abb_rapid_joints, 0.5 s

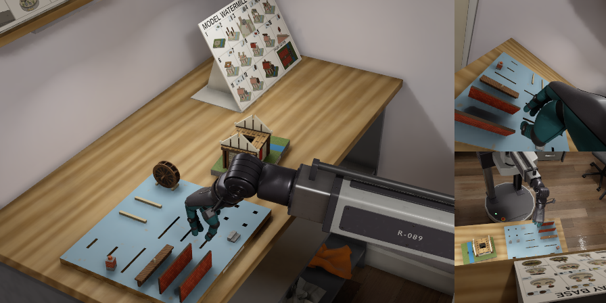R joints 2 97 50 -18 -65 30, 678 -66 958, 0 -1 -100, 87 -50 0, 17, tips 15 31 122, 23 63 123, 6 64 122, -9 32 78, -18 32 70. Torso joints 592. Base. Camera 336 1049 1954, 20 -80 -56, -97 -24 -2
MoveAbsJ [2.4,97.2,50.4,-18.3,-64.7,30.3], vmax, fine, tool0;
g_MoveTo 17.3;
Set_thumb [14.9,31.3,121.6];
Set_index [23.4,63.1,122.9];
Set_middle [6.3,64.0,122.5];
Set_ring [-8.5,31.7,78.1];
Set_little [-18.1,31.9,70.1];
Set_torso [592.1];
Set_base [0.0,0.0,0.0];

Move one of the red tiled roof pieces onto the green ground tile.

MoveAbsJ [-2.1,95.3,42.1,-12.6,-60.8,21.4], vmax, fine, tool0;
g_MoveTo 17.1;
Set_thumb [15.0,31.2,121.6];
Set_index [23.4,63.2,122.8];
Set_middle [6.3,64.1,122.4];
Set_ring [-8.5,31.7,77.7];
Set_little [-17.7,32.0,70.2];
Set_base [-0.1,-0.2,0.0];
